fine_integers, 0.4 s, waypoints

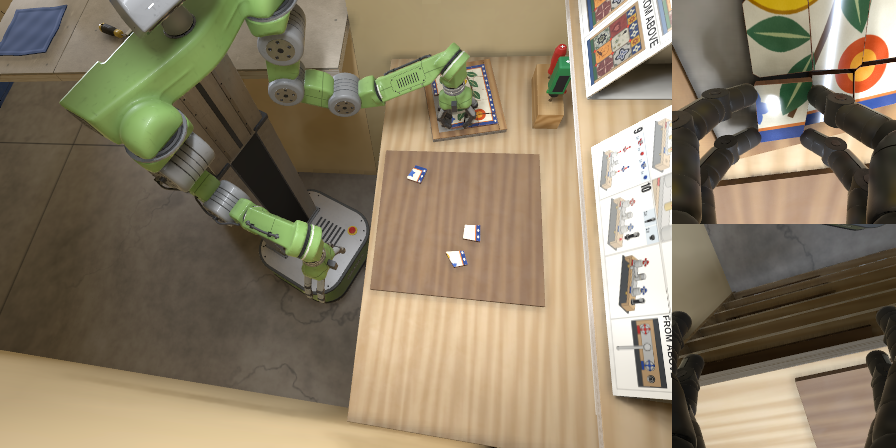R 392 -200 972, 0 0 -100, -19 98 0, 126, tips 18 -74 147, 18 74 147, -18 74 147, -18 -74 147. L 464 432 921, 14 6 -99, 90 40 15, 35, tips 19 24 147, 18 -27 147, -18 -25 147, -18 21 146. Base. Camera 754 -343 2050, -35 23 -91, 82 54 -18
39154,-20022,97201,2998,-31257,40,12610,1842,-7385,14667,1842,7366,14673,-1842,7367,14672,-1842,-7367,14673,46382,43150,92092,16656,25597,1991,3454,1868,2378,14670,1842,-2676,14666,-1842,-2540,14667,-1842,2109,14641,0,0,0

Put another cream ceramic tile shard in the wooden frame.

39169,-19997,97202,2997,-31251,46,12610,1843,-7381,14669,1842,7362,14675,-1842,7362,14675,-1842,-7362,14675,46424,43350,91408,16607,25617,1991,1947,1858,1580,14466,1842,-1639,14447,-1842,-1508,14443,-1842,1187,14340,-5,8,1
